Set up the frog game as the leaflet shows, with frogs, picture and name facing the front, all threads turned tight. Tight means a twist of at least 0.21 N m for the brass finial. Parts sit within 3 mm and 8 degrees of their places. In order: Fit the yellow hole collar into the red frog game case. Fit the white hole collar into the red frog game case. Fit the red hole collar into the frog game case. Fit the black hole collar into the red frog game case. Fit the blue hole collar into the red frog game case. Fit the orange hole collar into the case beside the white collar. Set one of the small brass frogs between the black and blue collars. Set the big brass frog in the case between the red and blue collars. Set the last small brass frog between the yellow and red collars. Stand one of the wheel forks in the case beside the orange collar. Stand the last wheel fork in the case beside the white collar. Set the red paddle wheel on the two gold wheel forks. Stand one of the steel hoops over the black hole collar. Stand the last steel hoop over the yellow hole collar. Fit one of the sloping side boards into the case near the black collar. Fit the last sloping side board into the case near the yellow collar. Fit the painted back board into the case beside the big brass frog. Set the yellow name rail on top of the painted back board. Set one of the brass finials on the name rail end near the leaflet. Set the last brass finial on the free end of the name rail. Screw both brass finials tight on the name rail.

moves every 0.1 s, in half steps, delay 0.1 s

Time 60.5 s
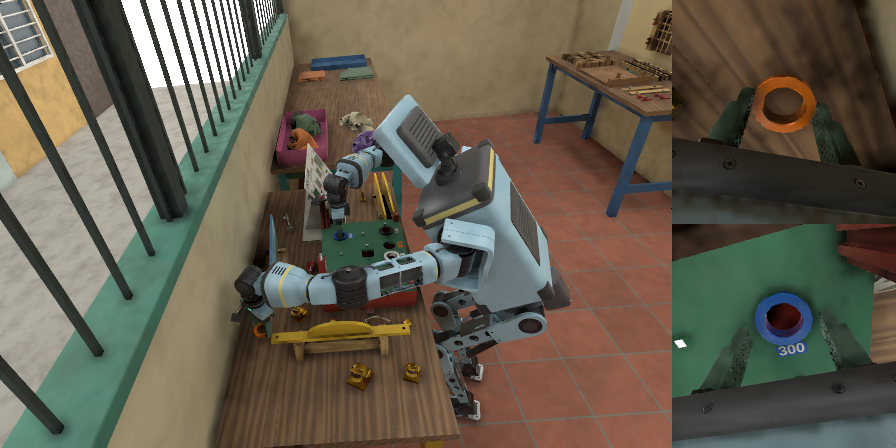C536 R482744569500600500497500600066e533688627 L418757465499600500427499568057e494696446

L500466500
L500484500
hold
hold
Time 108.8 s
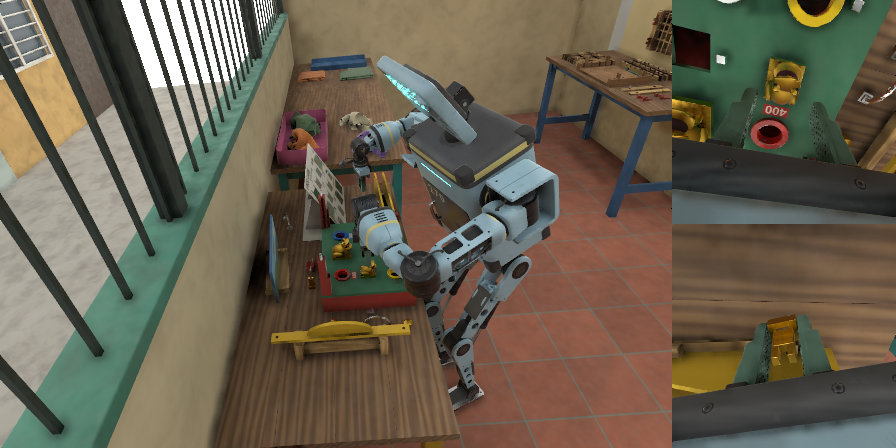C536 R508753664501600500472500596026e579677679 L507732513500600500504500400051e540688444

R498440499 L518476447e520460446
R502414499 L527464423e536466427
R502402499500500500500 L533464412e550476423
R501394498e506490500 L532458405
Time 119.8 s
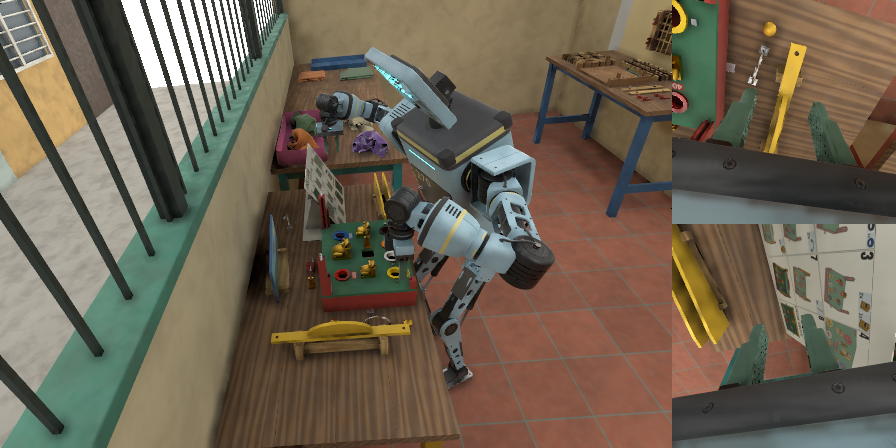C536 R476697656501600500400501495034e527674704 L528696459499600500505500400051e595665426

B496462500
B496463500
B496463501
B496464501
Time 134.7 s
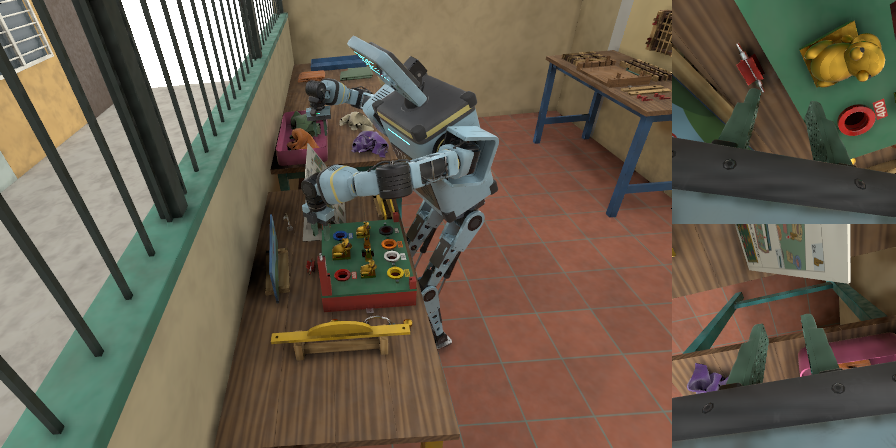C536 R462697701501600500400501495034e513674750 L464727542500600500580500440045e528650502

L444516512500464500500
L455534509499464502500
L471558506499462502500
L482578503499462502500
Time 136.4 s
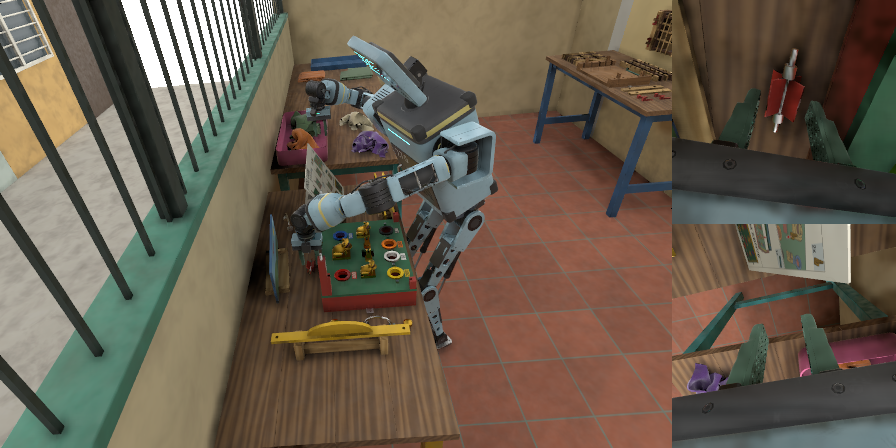C536 R462697701501600500400501495034e513674750 L452763545500600500600500495045e517674519

L499530502
L500524500
L499514497
L500506500
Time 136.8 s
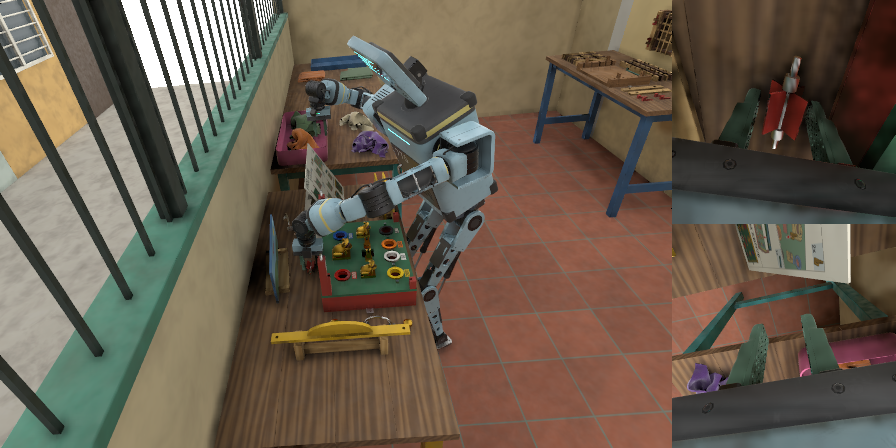C536 R462697701501600500400501495034e513674750 L452768545499600500600501495045e516678520

hold
L500498500500500500460
L500498500500500500460
L500500500500500500460
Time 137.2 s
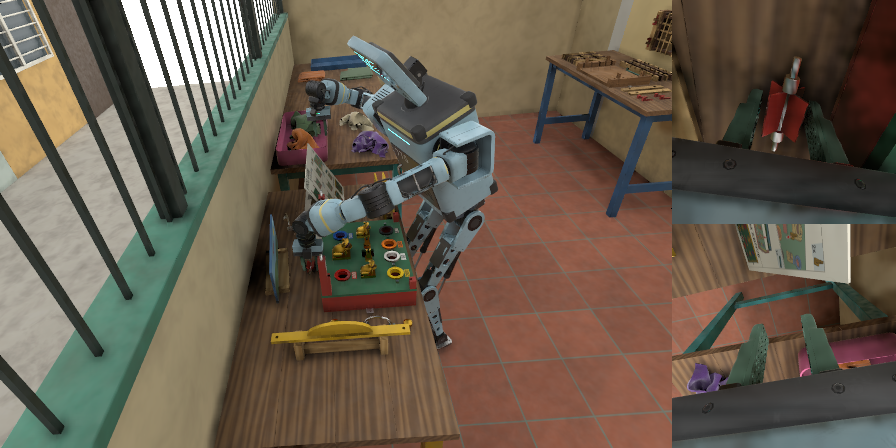C536 R462697701501600500400501495034e513674750 L452768545499600500600501495034e516678520

hold
L500498500
L500480500
L500458500e500466487
L500444500e500456485
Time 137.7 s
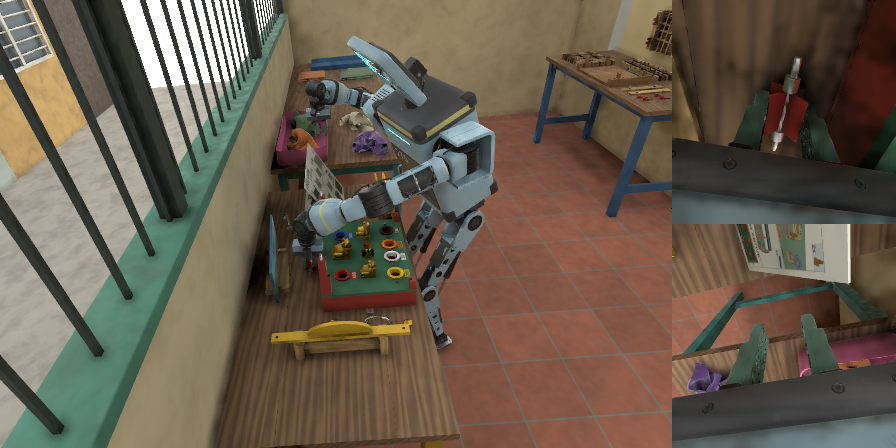C536 R462697701501600500400501495034e513674750 L452766545499600500600501495030e516677520

L500442500
L500450500
L500466500
L500482500
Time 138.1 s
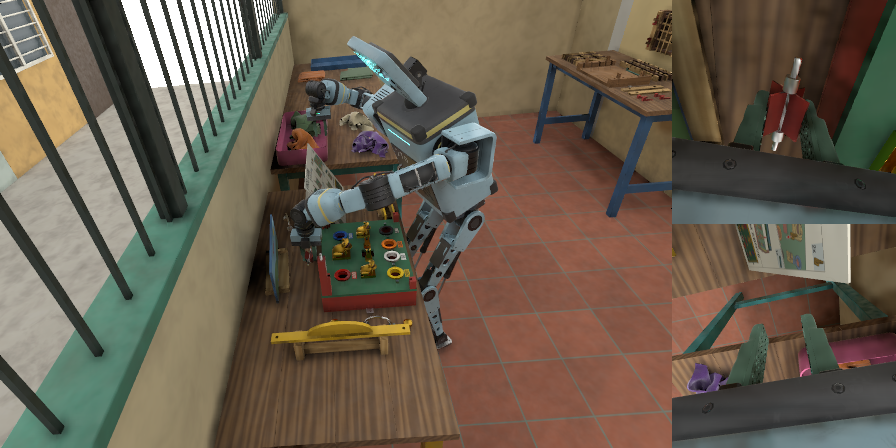C536 R462697701501600500400501495034e513674750 L452755545499600500600501495030e517668517

hold
hold
hold
R500476500 L500474500
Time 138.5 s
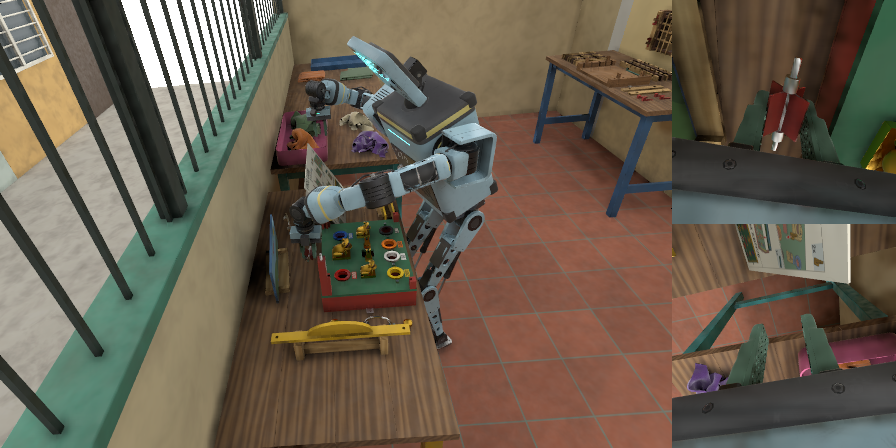C536 R462697701501600500400501495034e513674750 L452752545499600500600501495030e517667516

R499456502e493470502 L500444500
R501452503e493458502 L498418499
R502464501e495466503 L502408501
R500478500e496480501 L500400500
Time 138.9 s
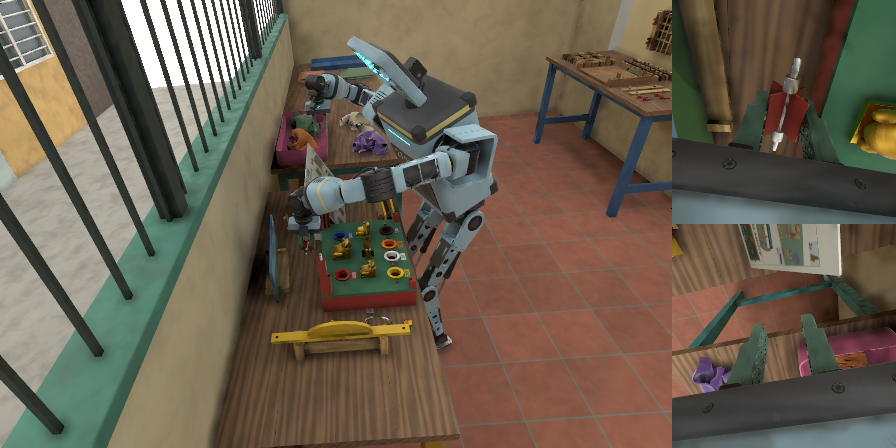C536 R462688701501600500400501494034e512667750 L452736545499600500600501495030e519657514

L499398502
L500398500
L500398500
L500406500
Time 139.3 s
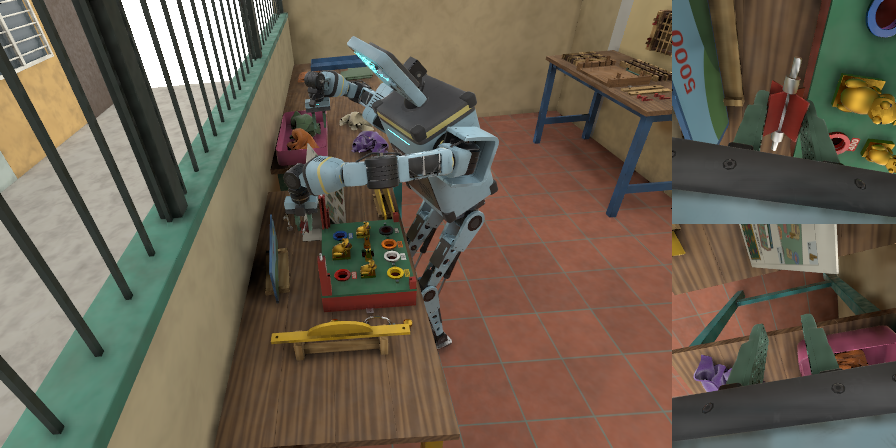C536 R462687701501600500400501494034e512666750 L452717545499600499600501495030e521648513

L500416500
L500434500
L500456500
L500478500
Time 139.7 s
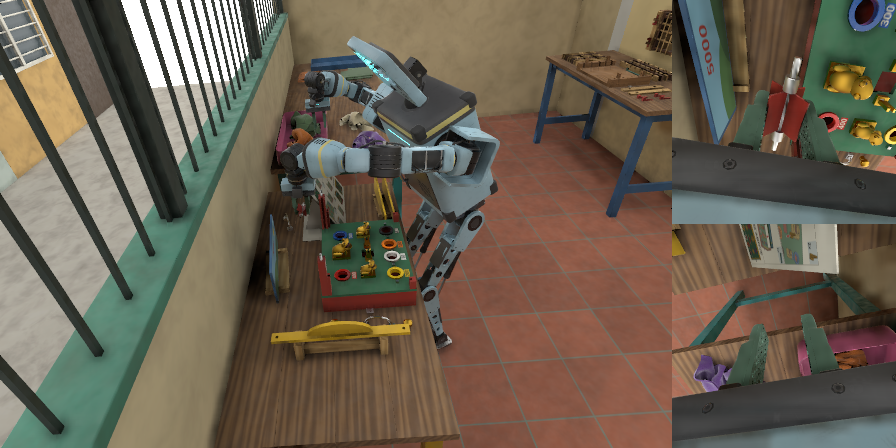C536 R462687701501600500400501494034e512666750 L452700545499600500600501495030e523640513

hold
L500498500502500501500
L500500500
B500501501
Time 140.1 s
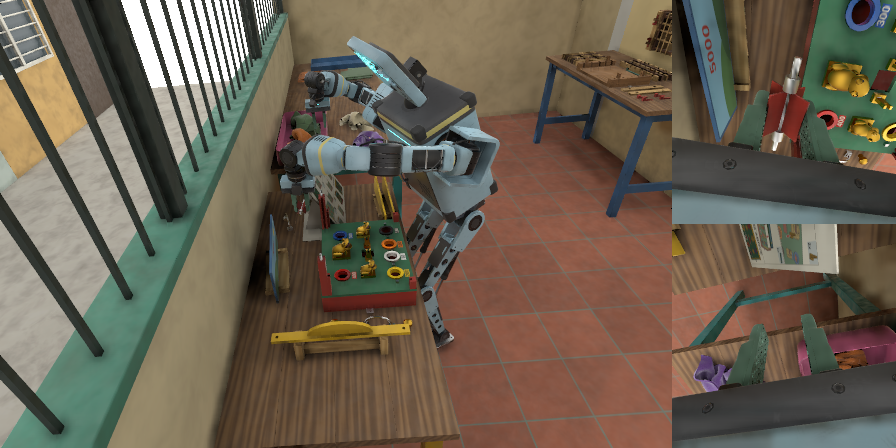C536 R462687701501600500400501494034e512666750 L452699545499600500600501495030e523639513

B500503509
R501500498 B500508525
B501513542
B501518554
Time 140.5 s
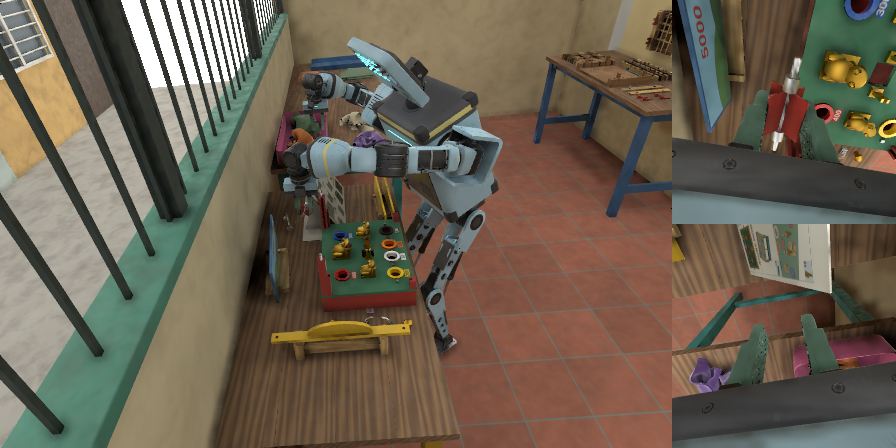C536 R459688694501600500401501490034e508666746 L457699538499600500600501500030e527639510

B500521563
B500521566
B500520563
B500518555
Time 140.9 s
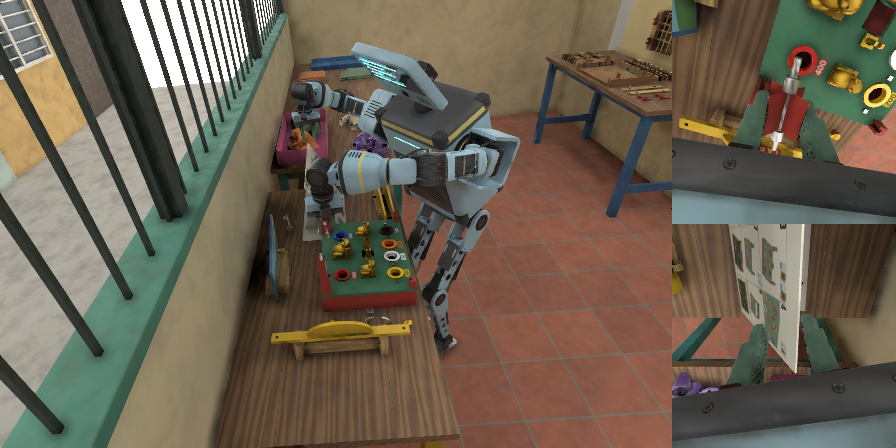C536 R451687661501600500404501471034e489666723 L478699507499600500598501519030e551639495

B500514543
B500508527
B500503511
hold
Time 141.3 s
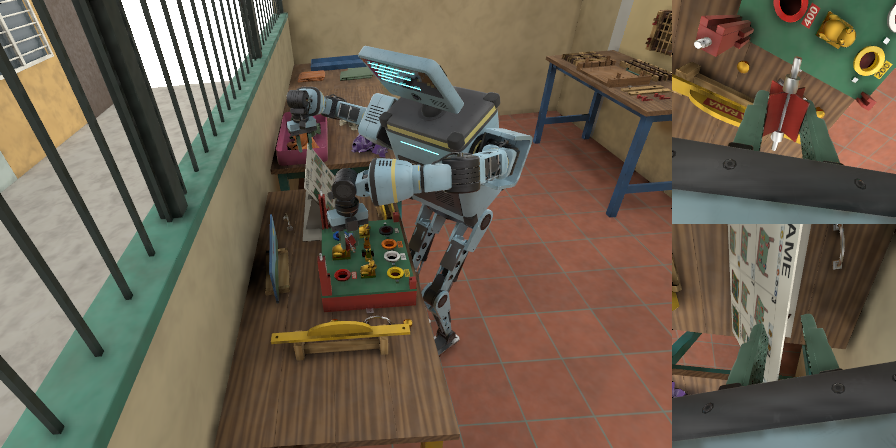C536 R449687641501600501408501460034e478666705 L494699491499600500595501530030e570639486

hold
hold
hold
hold
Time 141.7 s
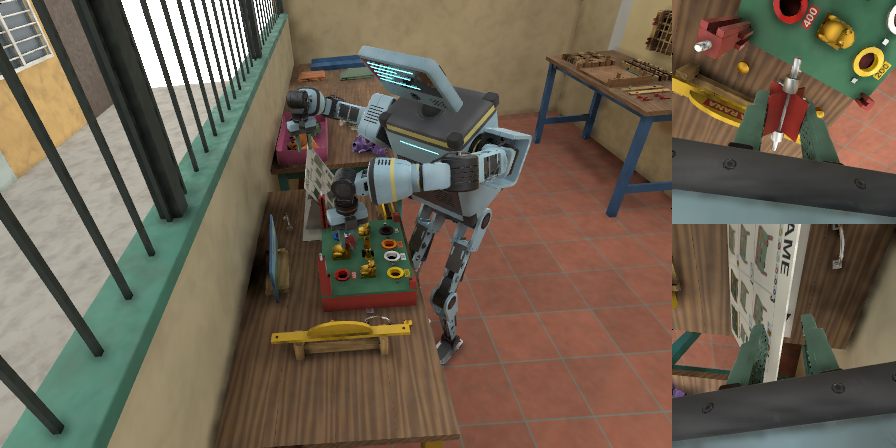C536 R449687642501600500408501460034e478666705 L493699492499600500596501530030e570639487

hold
L500502503
L507514520500504500500
L512530540500506500500
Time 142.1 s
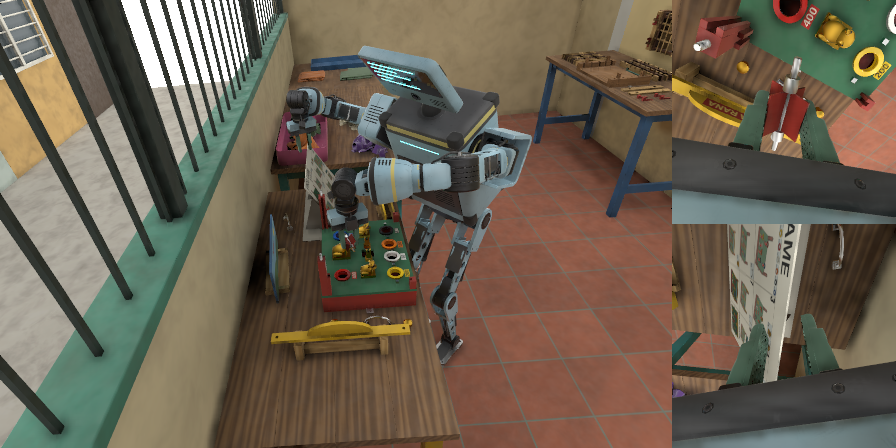C536 R449687642501600500408501460034e478666705 L493699493499600500596501529030e571639486

L518544559500508500500
L520552573500510500500
L523556578501512498500
L525556579501512498500
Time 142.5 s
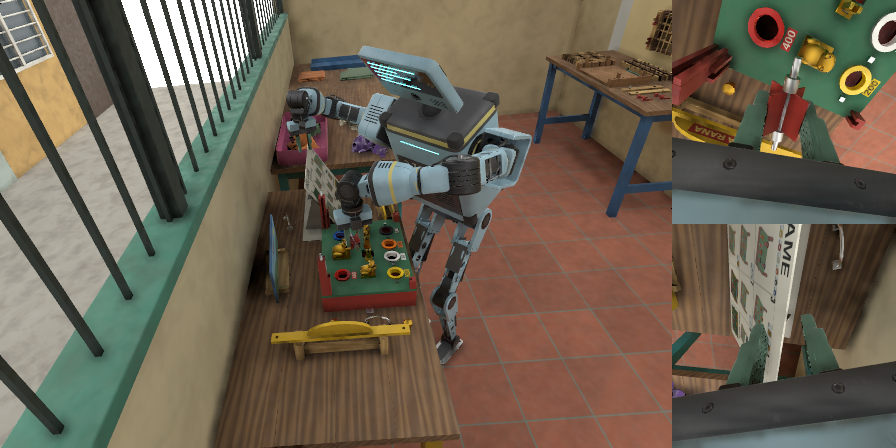C536 R449687642501600500408501460034e478666705 L498711509499600500598501521030e571641485

L523558578500512500500
L523556578500512500500
L523556578501512498500
L523556578501512498500
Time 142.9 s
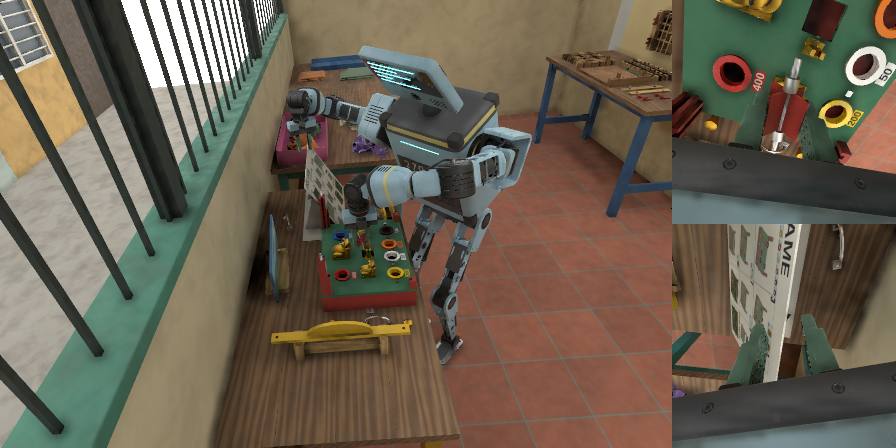C536 R449687642501600500408501460034e478666705 L503722523500600500599500514030e568644487

L521554574500512500500
L520548566500510500500e473512522
L515534549500508500500
L510524533500506500500
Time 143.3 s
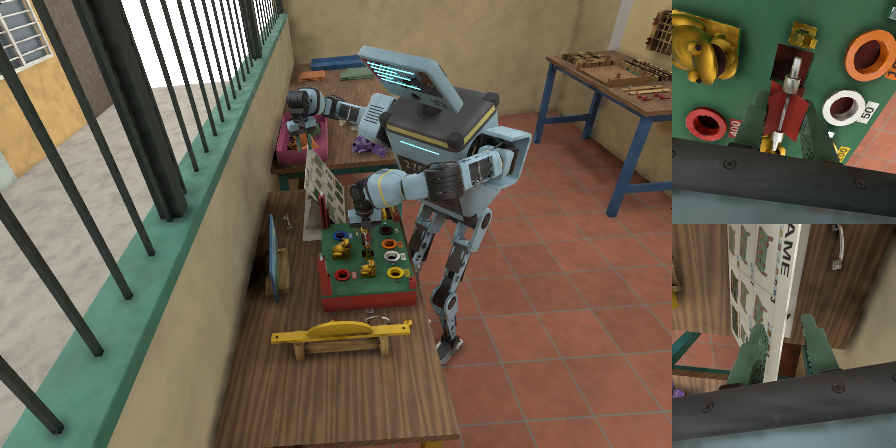C536 R449687642501600500408501460034e478666705 L507733539500600500600500506030e562648491

L505512519
L501504506
hold
hold
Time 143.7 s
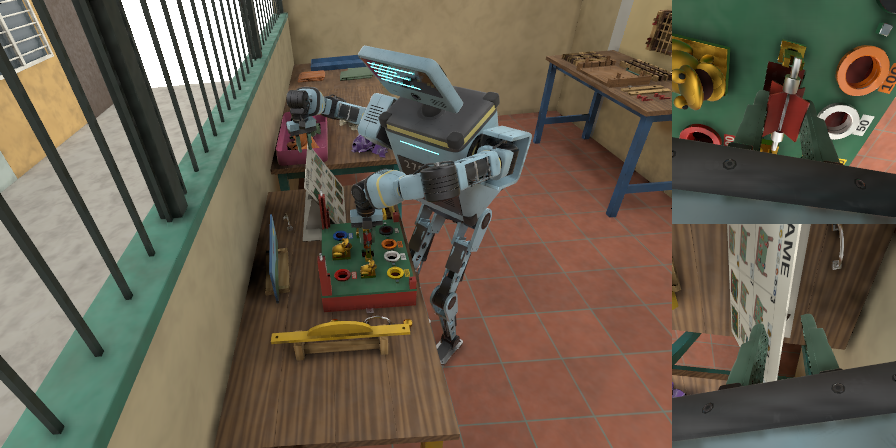C536 R449687642501600500408501460034e478666705 L508735542500600500600500504030e559649493

L500510500
L500520497500502500500
L500522497
L498518499
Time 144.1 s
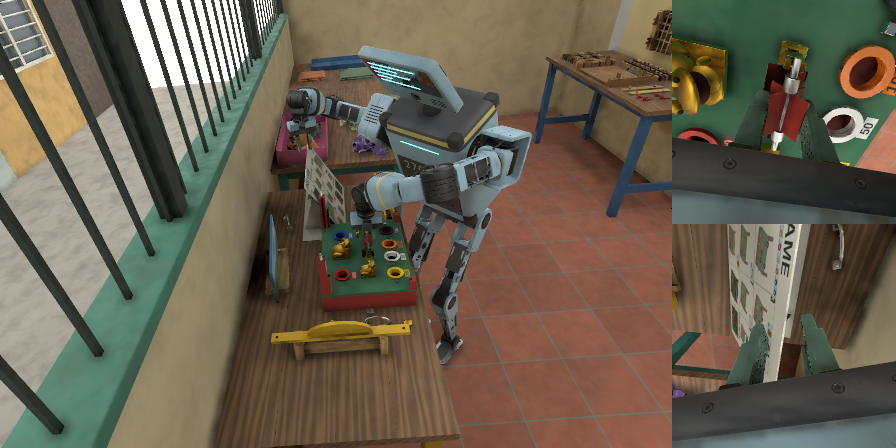C536 R449687642501600500408501460034e478666705 L508739542500600500600500503030e559651493

L500516500
L500516500
L500516500
L500514500
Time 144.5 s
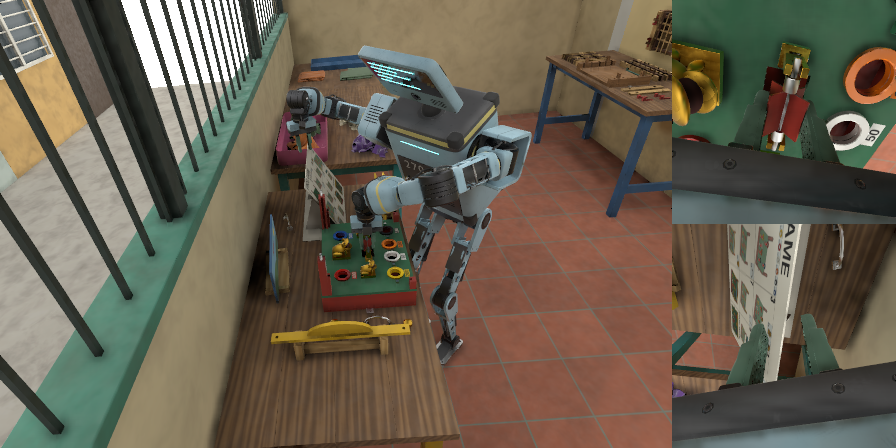C536 R449687642501600500408501460034e478666705 L508742542500600500600500503030e558653494

L500508500
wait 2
L500502500
L500500500500500500510
L500500500500500500509
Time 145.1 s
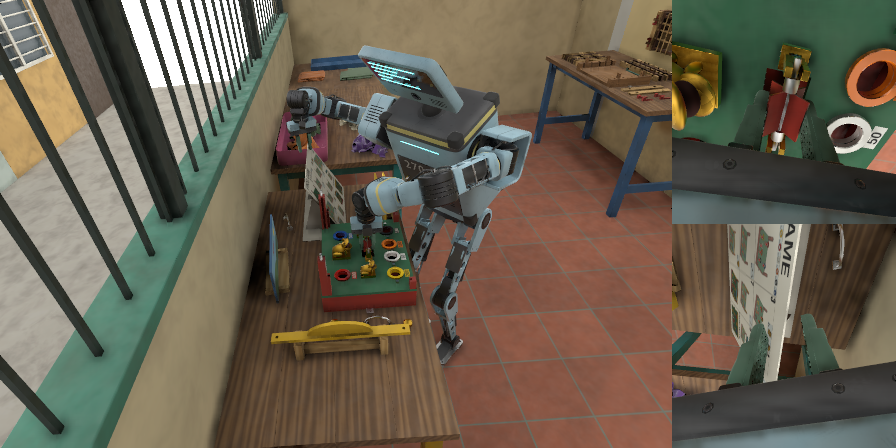C536 R449688642501600500408501460034e478666705 L508743542500600500600500503030e558654494

hold
hold
R497500498500500500492 L500494500
R477500485500502500500 L500470500
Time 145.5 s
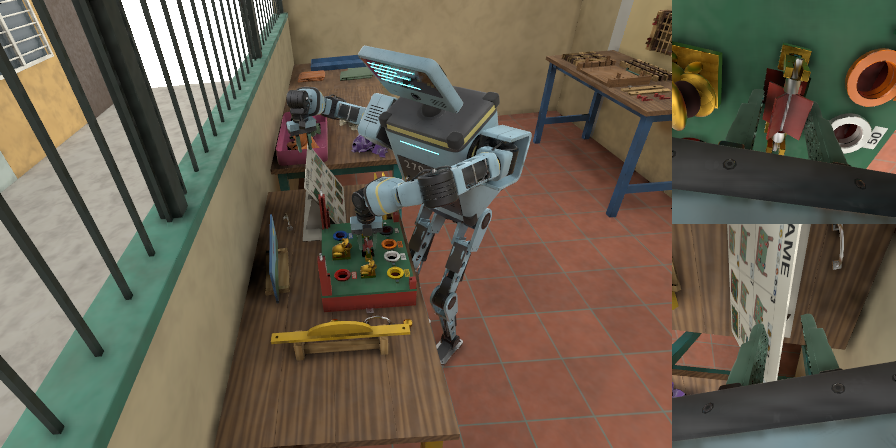C536 R449687642501600500408501460033e478666705 L508743542500600500600500503039e558654494

R452500471500504500500 L504444495
R429500458500506500500 L521434476
R416502448500506500500 L541436456
R411510445500506503500 L556446437
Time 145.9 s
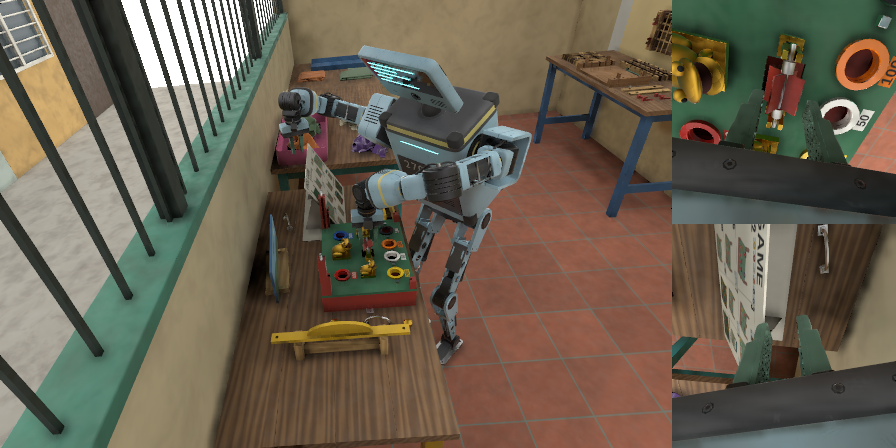C536 R439688636501600500407501463026e473661699 L510733540500600500600500503039e562648491

R416522448500506503500 L565456429e587464446
R438554463499504502500 L569462427e595468449
R463584476499502502500e486510482 L569462427e596474453
R482600491 L569460427e602482459
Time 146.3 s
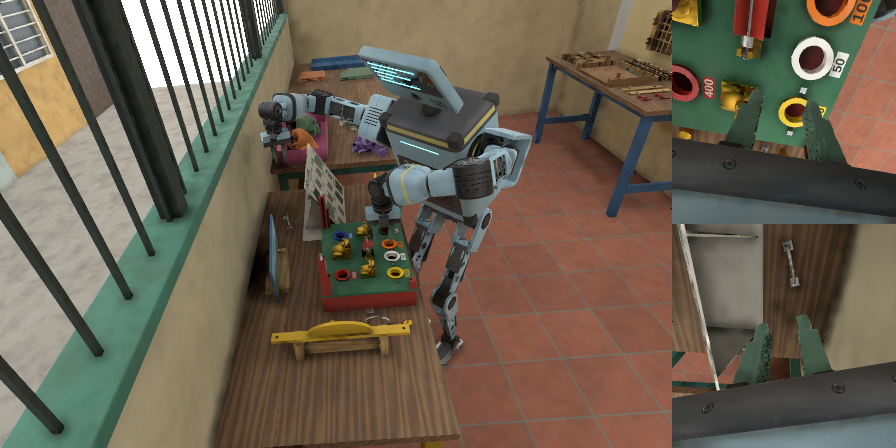C536 R422696625501600500406501467026e464654687 L525721523499600500600501503039e586638477

R494606498 L569462427501500498500e604488466
R500604500 L567458425
R502608501 L568462424
R500606500 L568460424
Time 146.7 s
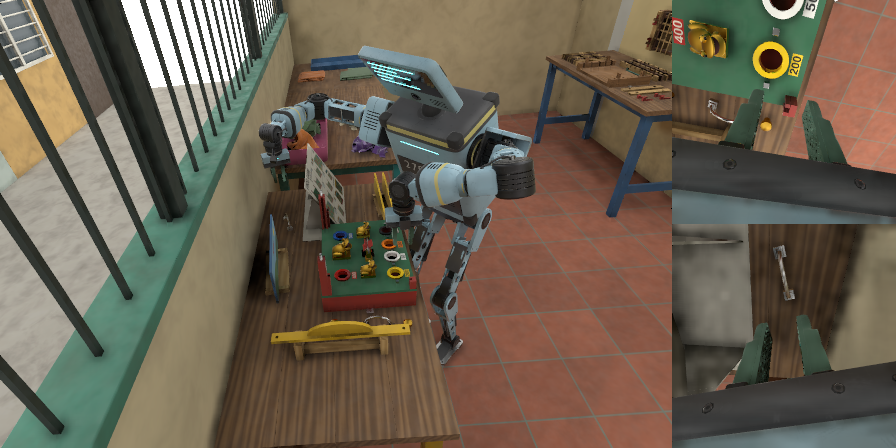C536 R420719624501600500406501467026e464658687 L540712506499600500600501503039e609637471

R500606500 L567462425
R500600500e489502481 L567462425e600506501
R500590500e487498477 L567462425
R500568500e489494479 L565462429
